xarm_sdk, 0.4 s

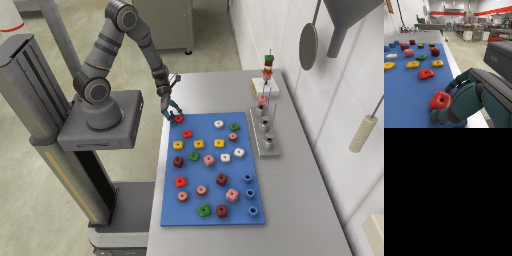R 337 56 23, 60 -33 -73, -48 -88 0, 28, tips 14 11 105, 13 67 105, 5 37 62. Base. Camera 463 -767 794, -6 70 -71, 100 1 -7
arm.set_servo_cartesian([337.1, 55.9, 22.7, 179.7, -43.2, -28.6])
arm.set_gripper_position(300)
arm.move_thumb(14.3, 10.7, 104.7)
arm.move_index(13.1, 66.8, 105.3)
arm.move_middle(5.4, 36.7, 62.1)
base.move(0.0, 0.0, 0.0)

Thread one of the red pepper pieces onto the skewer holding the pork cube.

arm.set_servo_cartesian([338.0, 55.7, 19.8, 179.9, -42.9, -28.6])
arm.set_gripper_position(111)
arm.move_thumb(12.7, 18.1, 105.0)
arm.move_index(12.2, 66.3, 105.5)
arm.move_middle(5.5, 36.6, 62.0)
base.move(0.2, 0.1, 0.0)
